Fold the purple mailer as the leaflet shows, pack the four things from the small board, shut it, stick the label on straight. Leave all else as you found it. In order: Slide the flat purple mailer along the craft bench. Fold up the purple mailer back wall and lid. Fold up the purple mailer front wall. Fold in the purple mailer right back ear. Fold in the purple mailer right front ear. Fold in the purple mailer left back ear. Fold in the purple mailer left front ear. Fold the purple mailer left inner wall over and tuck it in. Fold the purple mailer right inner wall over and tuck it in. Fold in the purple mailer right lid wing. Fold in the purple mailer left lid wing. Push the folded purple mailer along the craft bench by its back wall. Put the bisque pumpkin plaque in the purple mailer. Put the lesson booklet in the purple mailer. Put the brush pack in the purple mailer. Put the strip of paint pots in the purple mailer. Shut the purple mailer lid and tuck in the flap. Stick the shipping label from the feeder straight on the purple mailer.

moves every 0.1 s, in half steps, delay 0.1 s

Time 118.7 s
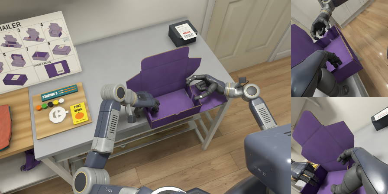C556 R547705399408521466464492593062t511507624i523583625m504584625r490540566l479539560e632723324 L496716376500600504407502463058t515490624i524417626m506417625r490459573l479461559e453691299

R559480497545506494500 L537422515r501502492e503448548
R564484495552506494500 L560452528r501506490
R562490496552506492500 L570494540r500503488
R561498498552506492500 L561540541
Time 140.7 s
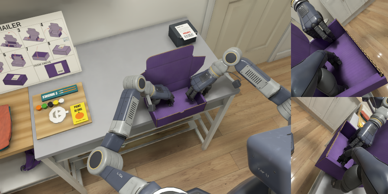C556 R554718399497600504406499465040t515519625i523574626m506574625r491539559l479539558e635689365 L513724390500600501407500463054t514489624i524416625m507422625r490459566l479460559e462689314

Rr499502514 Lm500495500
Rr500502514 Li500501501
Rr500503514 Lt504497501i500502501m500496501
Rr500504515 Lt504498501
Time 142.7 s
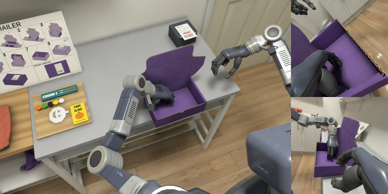C556 R576690409466585460406469514039t515519625i523574626m506574625r490540566l478539559e644685363 L514724391500600501407500464057t515490624i523417625m506417625r490459566l479460559e462689314

R498502499
hold
Li500501501
Rt500496500i500505501m500502500r500500501
Rt499487501i500514501m500510501r500498512l501498506 Lm500499502
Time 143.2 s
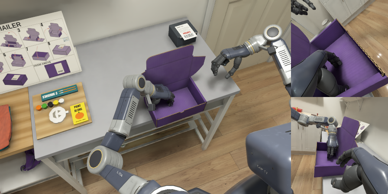C556 R576691409466585460406469514040t515519625i523575626m506574625r490540566l478539559e644685364 L513724391500600501407500464057t515489625i523417626m506417625r490459566l479460559e462689314

Rt500476500i499524500m499521501r499508537l501500526
Rt500474498i498524498m498524500r496544553l497523546
Rt500481498i498514498m498522499r498568540l492559538 Li500500499m500499501
Rt500490498i499508498l492562515 Lt502499500
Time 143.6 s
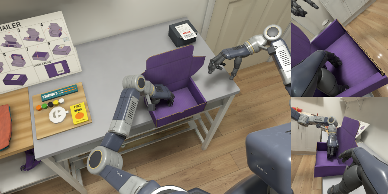C556 R576691409466585460406469514090t515494624i522601626m505597626r488563617l478549599e644685364 L513724391501600501407501464057t515489625i523417626m506417626r490459566l479460559e462689313

Rr501523500l496537498
Rr500508498l500516494 Lt502500500i500499500
R497500503497502501500t500504501i499493501m500496499r500499499l501489504 Lm499499501
R496500516483512504500t500511501i499488501m500488499r500491499l501491504e499496502
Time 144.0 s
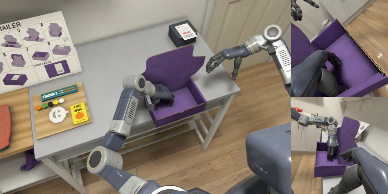C556 R576691409466585460406469514096t515488623i522606624m504606626r488604622l472601604e644685364 L513724391500600501407501464057t515490624i523417625m507417625r490459566l479460559e462689313

R496502533469524507500t500514501i500487501l500489504
R495502541462528509500t500513500i500488500m500487500r500489500
R496502539460528508500t500505500i500499500m500498501l500501500 Lt502499501
R496502539460530508500t500505500i500497500m500497500r500492500l500502499
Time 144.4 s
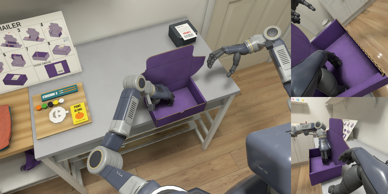C556 R575690415454572448412470536072t515503624i521589626m504591625r488592622l473585610e642685365 L514724391500600501407500464058t515490624i523417625m506417625r490459566l479460559e462689313

R496502539462530509500t500504500i500497500m500496500r500497500 Li501499500
R496502537462530509500t500504500r500497500
R494502536462528509500i500497500m500495500l499503499 Lt501500500
R494502536462528509500t500505500m500499500
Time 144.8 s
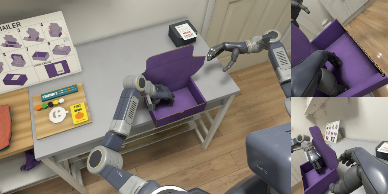C556 R574690423439554442423478560065t515507624i521587626m504588625r488587622l474584611e640686365 L514724391500600501407500464058t515489625i524417625m506417625r490459566l479460559e462689314

R493502536462530509500t500501500m500498500
R489502534462530509500e502510494
R484502537465526508500t500498500 Li500500501
R460502553479516505500
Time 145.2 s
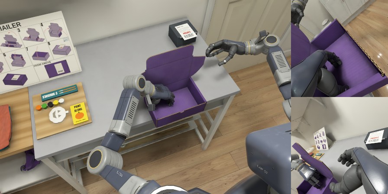C556 R572689431424533444439493579061t515510624i521586626m504586625r488586622l473584611e639688364 L514724391500600501407500464058t515490624i524416625m506417625r490459566l479460559e462689313

R433500562
R413498530 Lm500498501
R412500489501502498500
R454502465501510498500e528548468 Li499500500
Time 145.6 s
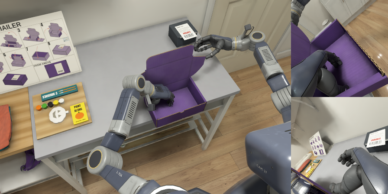C556 R557689440419526447445500584062t515508624i521586626m504585625r488586622l473584611e629684371 L513724391501600501407501464058t515490624i524417626m506417625r490459566l479460559e462689313

R502502456500520500500
R526502450500528500500
R525500447500534500500
R512500447500532500500
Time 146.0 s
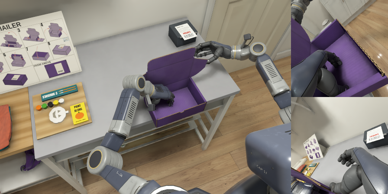C556 R556690432413526458457500590061t515509624i521586626m504585625r488586622l473584611e638696360 L514724391501600501407501464058t515490624i524417626m506417625r490459566l479460559e462689313

R498498445500528500500e534540430
R481496450500518500500t501496500e521526452 Li499500499
R465496456e505516476
R452500468500502500500t502495500e493508495
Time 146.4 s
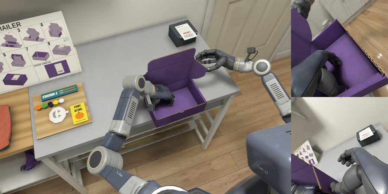C556 R556689421406526478478500597060t514511624i521586626m504585625r488586622l473584611e646706345 L514724391500600501407501464058t515490624i523417625m506417625r490459566l479460559e462689313

R446500479e490502505 Lm500498501
R458500488500502500500t502497500e491500507 Li501500501
hold
R494502498t502498500 Lm499498501
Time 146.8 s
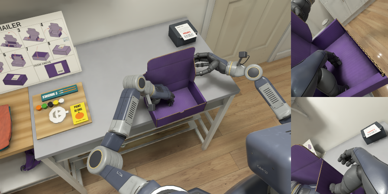C556 R547689418405525480479500598063t514507624i521586626m504585625r488586622l473584611e645707344 L513724391500600501407500463058t515489624i523417625m507417625r490459566l479460559e462689314

hold
Rt501501500i500499500m500498500r500498500l499505499
R490500498t500506500i500496500m500495500r500495500l499502499
R478500496i500496500l499501499 Lm500498501
R471502493t500506500i500496500m500495500r500495500l500500499
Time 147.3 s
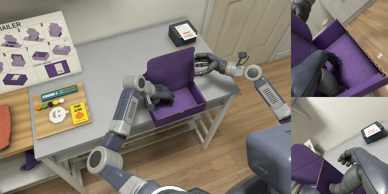C556 R547689418405525480479500598063t515507624i521585626m504584625r488585622l473586610e644707344 L513724391500600501407501463058t515490624i523417626m506416625r490459566l479460559e462689313

R468502494501502498500t499505500i500495500m500495500r500495500
R468500494t499505500i500495500m500495500r500495500l499503498 Li501499500m500499501
R471500493500502500500t500499500i500495500m500495500r500495500l499507498
R478500496i500495500m500495500r500495500l499508498 Lt500500501
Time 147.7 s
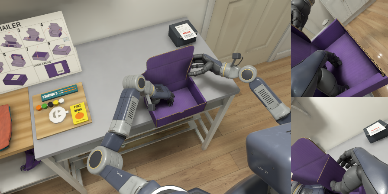C556 R541689416406526480479500598048t515514624i521578626m504577625r488578622l474583611e643707346 L513724391500600501407501463058t515490624i524417626m506416625r490459566l479460559e462689313

R486500499500502500500i500495500m500495500r500495500
Ri500494500m499495500r500495500 Lm500499501
R494500500i500494500m499495500r500495500
R494502500i500494500m500495500r500495500
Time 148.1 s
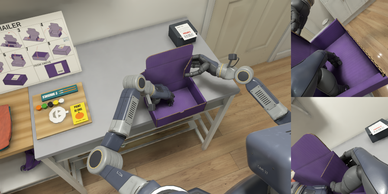C556 R538689416405526481480500598044t515512624i521572626m504571625r488572622l472590609e641707347 L513724391500600501407500463058t515489625i524417626m506416625r490459566l479460559e462689314

R494502500i500494500m500495500r500495500 Lm501500501
R494502500i500494500m500495500r500495500
R493500502i500494500m500495500r500495500 Lt500501500
Ri500494500m500495500r500495500
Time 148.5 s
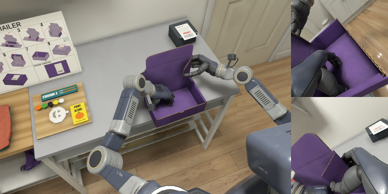C556 R537689416405526481480500598038t515512624i521565626m504565625r488566622l472590609e641707347 L513724391500600501407500463058t516489625i524417626m506416625r490459566l479460559e462689314

R496500500i500494500m500495500r500495500
R494500500i500494499m500495500r500495500 Lt499501500i499500500
Ri500494499m500495500r500495500
R494500500i500498500m500495500r500494500 Lm500501501
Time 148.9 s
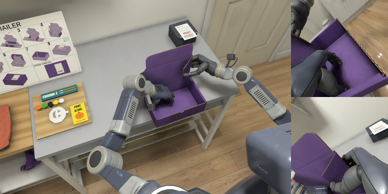C556 R536689416405526481480500598031t515512624i521557626m504558625r488559622l472590609e641706348 L513724391500600501407500463058t516490625i524417625m506416625r490459566l479460559e462689314

R492500499m500495500r500494500
Rt500505501i500499500m500499500r500494500 Li500499499
Rt501514499i500495498m500499498r500498499
Rt502520498i500492497m500497498r500496498l500499500 Lt499500500i500499500
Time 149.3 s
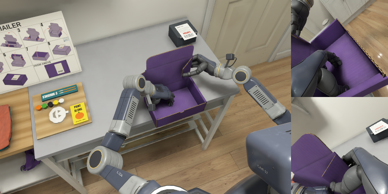C556 R536689416405526481480500598027t514512624i521555626m504554626r488554623l472590609e640706348 L514724391500600501407500463058t515490624i524417625m506416625r490459566l479460559e462689313

Rt502522496i499491496m501496498r500495498 Li500500501
Rt501514497r500495498
Rt500511498i499489497m500494499r501495498l500498501
Rt500510498m500494499r501494498 Lt498500500i500501500
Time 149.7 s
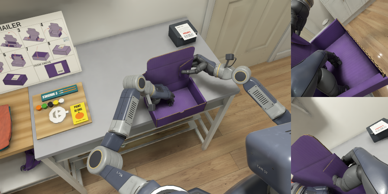C556 R535689416405526481480500598007t516528623i520549623m505551624r487552622l472589609e640706348 L514724391500600501407501463059t515490624i524416625m506416625r490459566l479460559e462689313

Rt500511497i500489496m500494498
Rt501515496i499489495m501493498l501501500
Ri498490496 Lt498499500i500501500
Ri497492496
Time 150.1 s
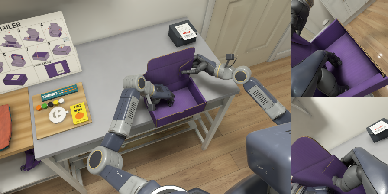C556 R535689416405526481480500598005t515526623i523545624m504548624r488549621l472588610e640706348 L514724391500600501407501463059t515490624i524416625m506417625r490459566l479460559e462689313

Rt501517496
Lm501500501
Li500502500
hold
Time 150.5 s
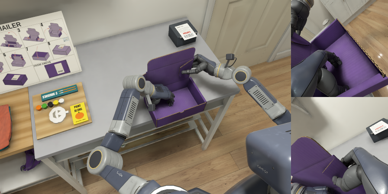C556 R536689416405526481480500598005t515526624i522545624m505547625r488549621l472588610e640706348 L514724391500600501407501463059t515490624i524416625m506417625r490459566l479460559e462689313

hold
R501500498t500511498i498495498m500496498r501497499e506496502 Lt498498501
R505500498t500503500i500499500m500499500r500499500l500501500
R511500500t500499500i500501500m500501500r500501500
R517500500t500498500i501504501m500502500r500502499l500502499 Lt498498500
R525500503t500496500i501504500m500503499r500504500l500503499
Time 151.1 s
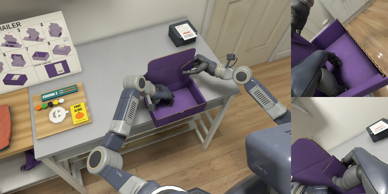C556 R536689416405526481480500598007t515526624i522547625m505549626r487551623l472589609e641706348 L513724391500600501407500463058t515490625i524417625m506416625r490459566l479460559e462689313

R531500503t500496499i501507499m500506499r500508501l500504498
R535502505t500488499i501524499m501520499r499521499l501506498
R536502507t501480499i500535496m500532498r499527498l500512495 Lm501501500
R531500508t501477499i498533496m500524499r499524499l500509496
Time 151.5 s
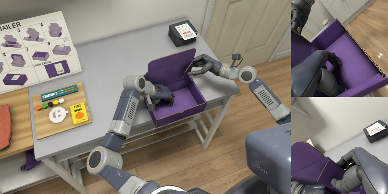C556 R542689416405526481480500598025t515518624i523556625m505559625r487562623l472593608e643707345 L513724391500600501407500463058t515490624i524417625m506416625r490459566l479460559e462689313

R529500507t500488500i498517500m499515500r501512500l501505497
R530500505t500499501i499502503m499504501l500504498e514498492
R536500507t500505501m499501501r501500500e514496491 L498520495
R546500514t500506500i500496501l500502499e513498490 L517486494i500501500m500501501
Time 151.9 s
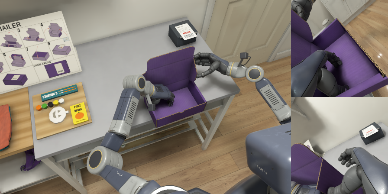C556 R549689417405526481481500598072t515498624i521588623m505584625r487584622l472601604e646708343 L513724391500600501407500463058t515490624i524417625m507416625r490459566l479460559e462689314

R557500514503498499500t500506500l500499501e514496491 L535446488t498498500
R556494489513488490500t500507500l500497502e520490493 L532408478t500501500
R548488461523476479500l500496502 L513398466501500498500t501501500i500499500
R542486448527472474500t500504500l500495502 L489410461497494492500m500500499
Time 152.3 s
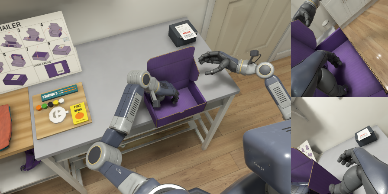C556 R561689419407529479477497597062t515507624i521583625m504584626r488584622l472602604e649707340 L518714389500600500407500463056t513488624i524418625m507417626r490459566l479460559e461685316

R538488446528472472500l500495502 L471432463492486486500t501501500
R533490448528472472500l500497502 L463456473487476478500e474504466
R524492449527470474500l500498501 L459474478482468469500e477518459
R511494449527470474500l500497501 L457486479480464464500e482532452
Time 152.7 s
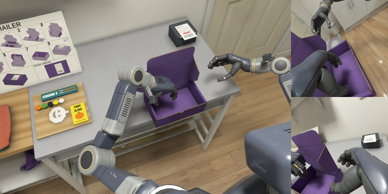C556 R570688407421553469456484588058t515510624i521583625m504584626r488584622l473593608e655702339 L514699381510599495412507453057t514489624i524417625m507417625r490459566l479460559e456682311

R496494445527470474500l500496501 L453492477480464464500
R479496444528472472500l500495501 L451492477481462467500
R465498446528472472500l499498500e508464529 L449492476481462467500
R456500448525472473500l500497500e501460537 L449494478480464464500
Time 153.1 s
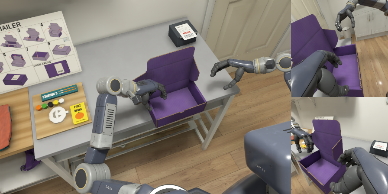C556 R570687396441574467434479572058t515510624i521583625m504584626r488584622l473589609e658697342 L506696377538592488432519429057t515490624i524417625m507417625r490459566l479460559e453690300

R450502453525472473500e491460544 L450496480480464464500
R446506462527470474500e482460553 L450496485481464467500
R443510471527470474500e473458558 L450494485481464467500
R438516482527472474500e463454563 L449494489481464467500
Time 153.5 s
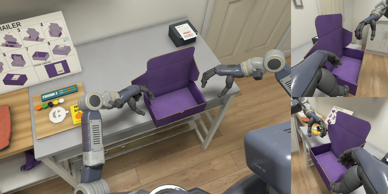C556 R562688387461588472418481554058t515510624i521583625m504584626r488584622l472586609e657688351 L497694373562578489457522413057t515490624i524417625m507417625r490459566l479460559e453698288

R437520491527472474500e452454563 L448496490481464467500
R436522499527472476500e442456561 L450496491479464466500
R437526503527474476500e435458556 L449496493479464466500
R438536510523478479500e435470546 L449496493481464467500
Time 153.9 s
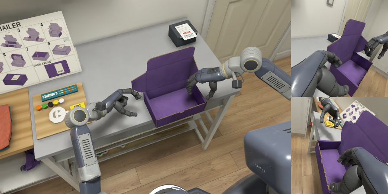C556 R548693385487598488405491529058t515510624i521583625m504584626r488584622l473585609e647678365 L485692371583556500491513401057t515490624i524417625m507417625r490459566l479460559e456704279

R441546520518482486500e438488532 L454496493483466467500
R450564530509490493500e450510517 L474496496490478481500
R463580535
R477592532 L502498501500500500500
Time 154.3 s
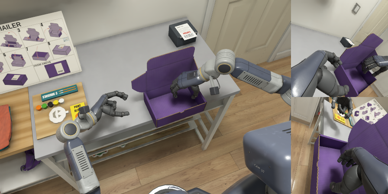C556 R536702389500600500401500515058t515510624i521583625m504584626r488584622l473585609e634674372 L476691371592538514515501401057t515490624i524417625m507417625r490459566l479460559e458708273

R489594523 L503498499
R496570511
R499540504e498516493
R499526502
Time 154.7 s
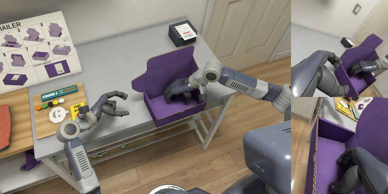C556 R531723395501600499401501515058t515510624i521583625m504584626r488584622l473585609e630684370 L475691371592537515516500401057t515490624i524417625m507417625r490459566l479460559e458708273

R504526501
R504526501
hold
hold
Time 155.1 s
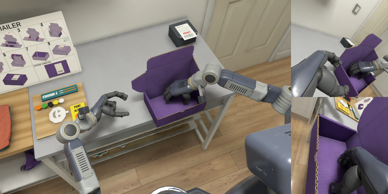C556 R531724396500600500401500515058t515509624i521583625m504582625r488584622l473585609e630684370 L476690370592537515516500401057t515490624i524417625m507417625r490459566l479460559e458708273

R506526500t499502501i499501501m500503501
Ri499502501
Rm499504501 Lt500503501i500496501m499498501r500501501
Rt499502501 Lt500509501i499490501m499492501r500504511l501502506
Rt499502500 Lt500517500i498482500m498485501r498489540l501500526
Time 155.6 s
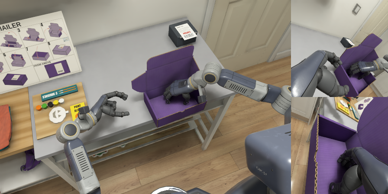C556 R531724396499600500401499515058t515509624i521582626m504582625r488584622l473585609e629684370 L476691371592537515516500401059t515490625i524416626m507417625r490460566l479460559e458708273

Rt499503500m500503501 Lt501518498i498483499m498481500r496460553l497477546
Ri499503500m500503501 Lt501513498m498485499r497435540l492442538
Li499496498r500451517l492441517
Rm500503501 Lr501474500l495459496
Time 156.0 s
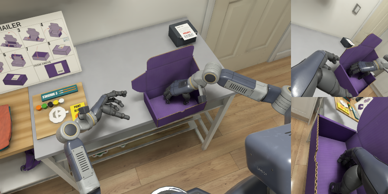C556 R531724396499600500401499515058t515510624i521582626m504583625r488584622l473585609e629684370 L476690371592537515516500401096t515510624i522397625m504397626r486425622l475438607e458708273

Lr501488498l500485495
Ri499503500 L500500506t500492501i500502500m500504500r500499498l501510503
Rt498503500m500503501 L490500531500498496500t500484501i500509500m500512500r500509499l501506503
L479498554501498492500t500485501m500512500l501510504
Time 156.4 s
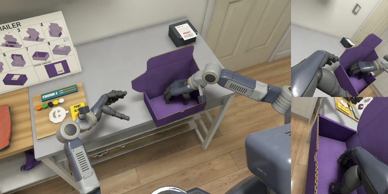C556 R531724396499600500401499515058t515510624i521583626m504583625r488584622l473585609e630684370 L476690371592537515516500401096t515512623i521399626m504394625r488396622l471398604e458708273

L475498565502498490500t499488500i500506499m500512500r500512500l500503501
L476496568502498488500t499495500i500507499m500510500r500505500l500504501
L478496567502498488500t500496500i500503500m500505500r500505500e489472551
L482498568501498492500i500503500m500504500r500503500e490470552
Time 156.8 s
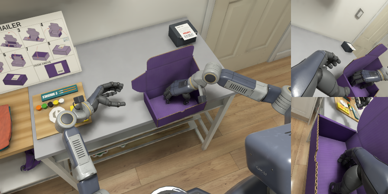C556 R531724396499600500401499515058t515510624i521583625m504583625r488584622l473585609e630684370 L471690384594530516517500401068t515493624i521410626m504411625r488411622l473412609e456703283

Rt498504500 L488500570500498496500t500497500m500501500e495468556
L498500570501498498500t500491500i500504500m500502500e502468556
L512500567t500499500i500499500m500501500
L526500560t500503500i500502500
